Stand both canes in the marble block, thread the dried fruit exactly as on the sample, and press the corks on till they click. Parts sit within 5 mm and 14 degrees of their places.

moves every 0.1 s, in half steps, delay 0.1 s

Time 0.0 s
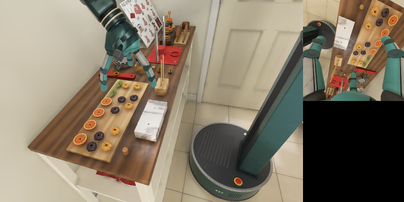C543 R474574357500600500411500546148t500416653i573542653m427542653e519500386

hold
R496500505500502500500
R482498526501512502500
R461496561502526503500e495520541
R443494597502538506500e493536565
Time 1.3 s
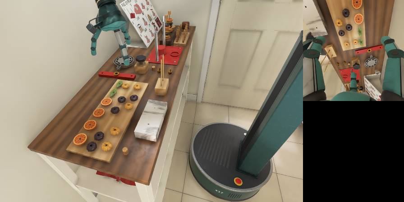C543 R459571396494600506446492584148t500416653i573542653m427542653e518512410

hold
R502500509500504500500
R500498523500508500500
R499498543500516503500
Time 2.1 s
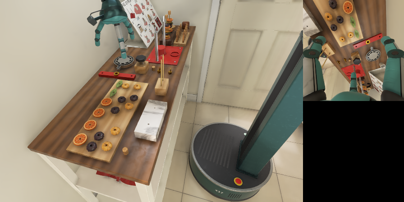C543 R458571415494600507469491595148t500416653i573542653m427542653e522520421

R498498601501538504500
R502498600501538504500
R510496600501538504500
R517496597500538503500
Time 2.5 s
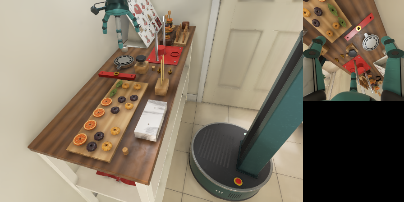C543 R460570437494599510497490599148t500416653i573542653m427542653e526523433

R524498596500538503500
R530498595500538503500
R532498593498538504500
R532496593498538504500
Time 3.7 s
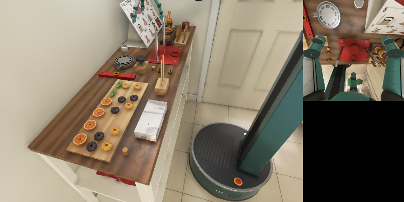C543 R488568493493599509574499567148t500416653i573542653m427542653e550538458

R565498567498538507500
R567496560496538505500
R572496553495538506500
R576494548496536508500
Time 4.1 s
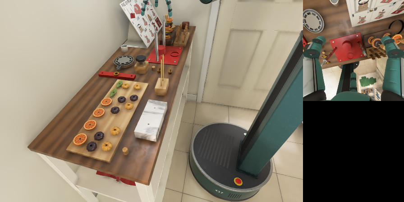C543 R503568506490599509590505543148t500416653i573542653m427542653e561542462

R577494547496536508500
R576496546496538508500
R577496543496538508500
R577494537496536508500
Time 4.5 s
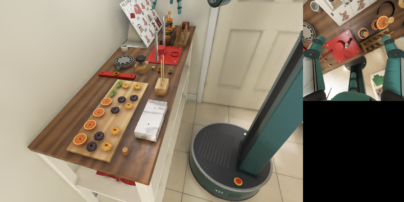C543 R520566515486599509598513516148t500416653i573542653m427542653e572547464

R579494529496536511500
R581494522496536511500
R582492519496536511500
R582492519497536510500
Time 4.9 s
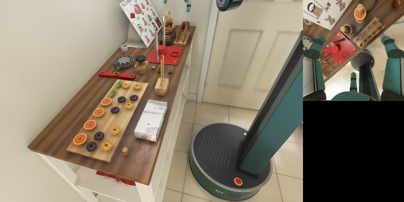C543 R537565520480597510597521488148t500416653i573542653m427542653e583552462

R582492516497536512500
R580492510497536512500
R578490504497536512500
R579488499497536512500
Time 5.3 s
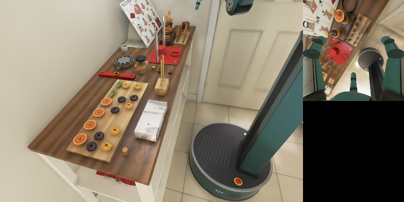C543 R555563522474595515588530462148t500416653i573542653m427542653e592556458

R578488494498534514500
R577488490499534516500
R575488487499534516500
R571486485499534516500
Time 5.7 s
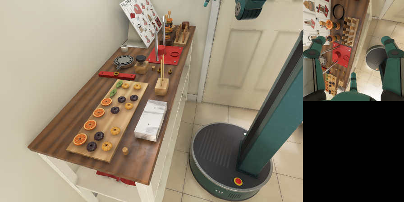C543 R571560520467592522571539441148t500416653i573542653m427542653e601560451

R568484481501534514500
R566482475501536514500
R565482469500534517500
R559482469502532516500
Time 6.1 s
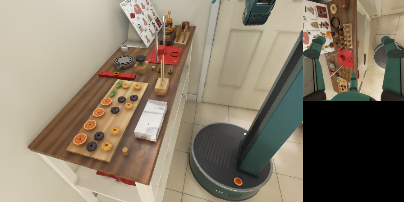C543 R586556515463587531548547426148t500416653i573542653m427542653e606564442

R553482471502530516500
R540486477501522512500
R520494490501510504500
hold
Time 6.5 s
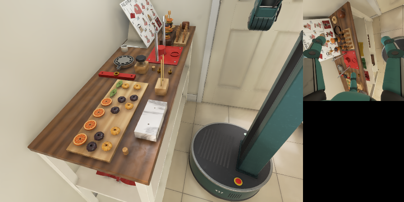C543 R594553510461583539531552420148t500416653i573542653m427542653e607565435

hold
hold
R506498495500504503500
R511496492501508504500
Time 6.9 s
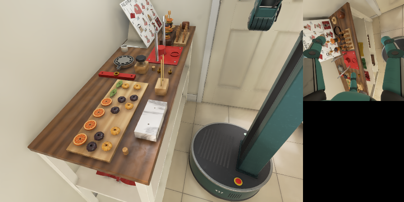C543 R595553510461583539530552420148t500416653i573542653m427542653e607566435

R510496493
R505498496500504500500
R503500500500502500500
R500500500
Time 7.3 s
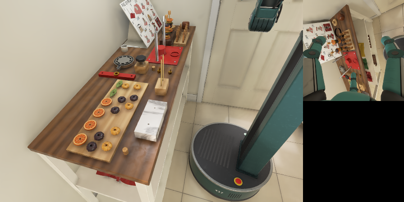C543 R596552509462583541527553419148t500416653i573542653m427542653e607566434

hold
hold
R502500499
hold
hold
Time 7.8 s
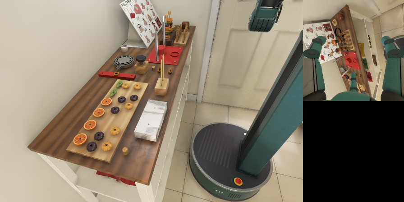C543 R596552509462583541527553419148t500416653i573542653m427542653e607566434

hold
R493506498496498498500t500505500i495497500m505497500
R482514493492496493500t500511500i491495500m509495500
R472524489489492488500t500512500i490494500m510494500
R464534482486488485500t500509500i491495500m509495500
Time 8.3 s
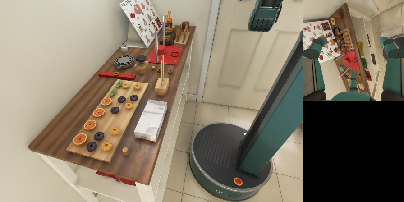C543 R594555508463585537530548418136t500424653i566538653m434538653e606566434

R458540477483486480500t500506500i491495500m509495500
R456542471480486477500t500505500i491495500m509495500
R458538467482486476500t500505500i491495500m509495500
R460536463482484476500t500506500i491495500m509495500
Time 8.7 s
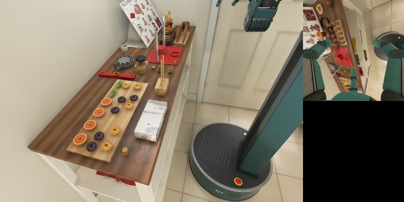C543 R585564503474594522545532416114t500432653i555532653m445532653e601566434

R463534460482484476500t500507500i490494500m510494500
R466532458484486475500t500508500i490494500m510494500
R472526459485488476500t500508500i490494500m510494500
R478520464487490480500t500508500i490494500m510494500
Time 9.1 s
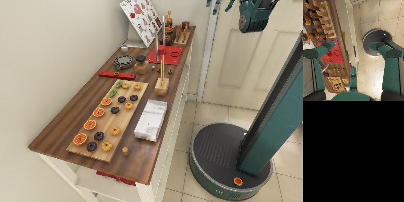C543 R578571493490599507558511419091t500441653i544526653m456526653e597566433

R485512474489492486500t500508500i490494500m510494500
R491508482494494492500t500508500i489494500m511494500
R496504491498498497500t500511500i489494500m511494500
Rt500512500i489494500m511494500
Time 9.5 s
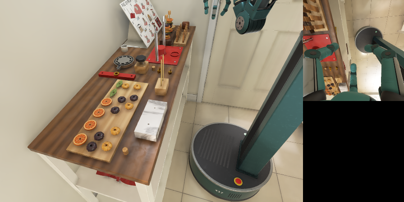C543 R575574488500600501563501422066t500451653i532519653m468519653e595566432

Rt500512500i490494500m510494500
Rt500513500i495497500m505497500
Rt500513499i496498499m504498499
Rt500504499i497498499m503498499
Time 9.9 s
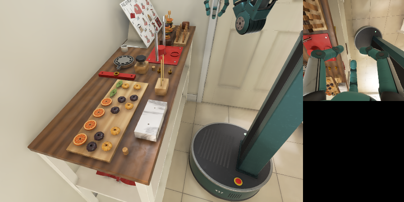C543 R575574488500600500562500422041t500466653i523513653m477513653e595566432

Rt500508497i487493495m513493495
Rt500502500i499500500m501500500
Rt500503501 B500500504
Rt500501501 B500500510
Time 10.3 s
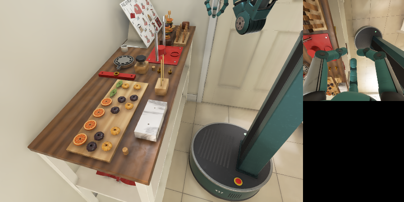C543 R575574488500600500562500422026t500474651i516509651m484509651e595566432

Rt500504499i496498498m504498498 B500500518
Rt500502500i502501500m498501500 B500500525
B500500533
R497500500 B500500539
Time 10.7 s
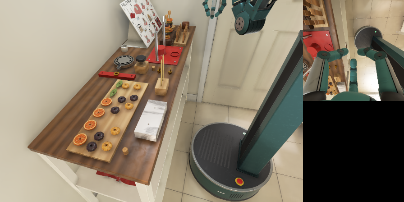C543 R570574485500600500567500426028t500476652i518511651m482511651e593566431

R497500500500498500500m498501501 B500500545
B500500551
B500500557
B500500562
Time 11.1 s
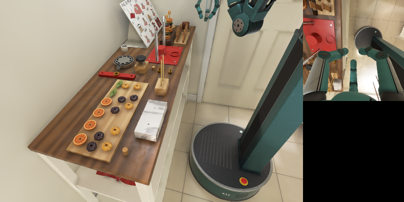C543 R559574478500600500577500437032t500476652i521512652m479512652e589566427

B500500567
B500500571
B500500575
B500500578
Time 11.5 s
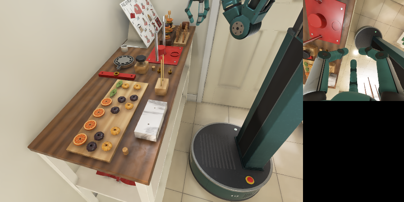C543 R545574465500600500589500454032t500476652i521512652m479512652e585566421

B500500581
B500500583
B500500584
B500500585
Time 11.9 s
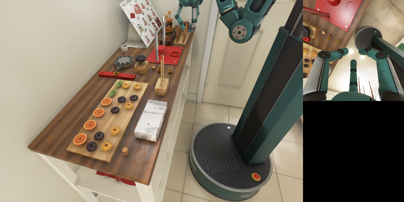C543 R532574445500600500597500477032t500476652i521512652m479512652e582566412

B500500585
B500500584
R502500499 B500500582
B500500580
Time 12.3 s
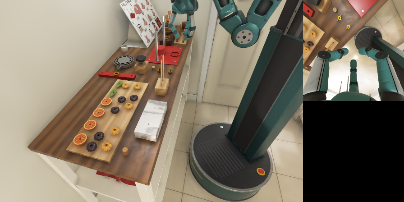C543 R525574423500600500600500502032t500476652i521512652m479512652e581566403

B500500578
B500500575
B500500571
B500500566
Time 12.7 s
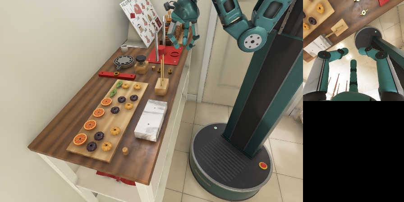C543 R523574401500600500597500525032t500476652i521512652m479512652e582566395

B500500562
B500500557
B500500551
B500500544
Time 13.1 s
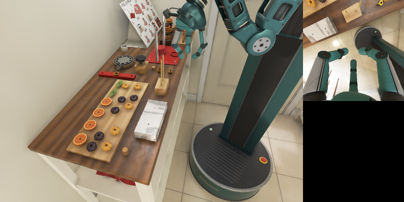C543 R525574384500600500591500542032t500476652i521512652m479512652e584566390

R498500501 B500500537
B500500531
B500500524
B500500517
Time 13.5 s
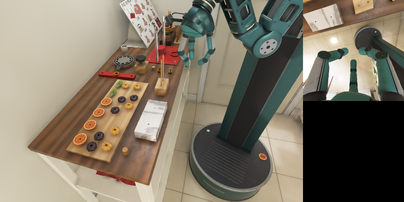C543 R528574374500600500586500552032t500476652i521512652m479512652e586566386

B500500510
B502500504
R500500503 B511500500
B525500499
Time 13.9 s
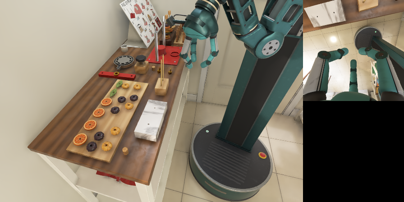C543 R528574372500600500584501554032t500476652i521512652m479512652e585566385

R496502495 B539500499
B550500500
B557500500
B560500500
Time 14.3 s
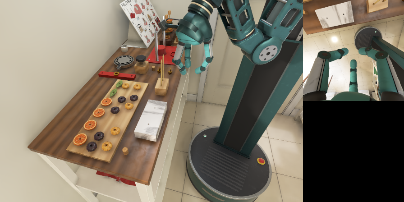C543 R518574358500600499584501554032t500476652i521512652m479512652e574566368

B560500500
R502498503 B555500500
B547500500
B535500500
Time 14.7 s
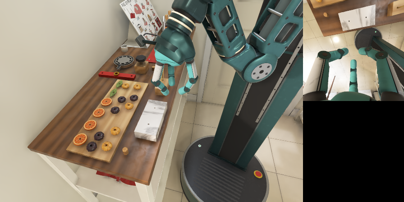C543 R504574336500600500584500554032t500476652i521512652m479512652e560566348

B521500500
B507500499
B500500492
B499500481
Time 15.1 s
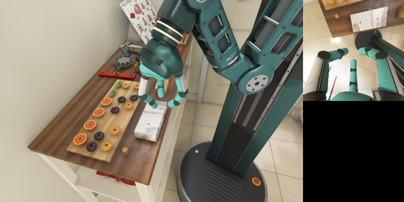C543 R499574330500600500584500554032t500476652i521512652m479512652e557566344

R502500503500502500500 B500500468
R496502498 B500500456
B500500446
B500500438
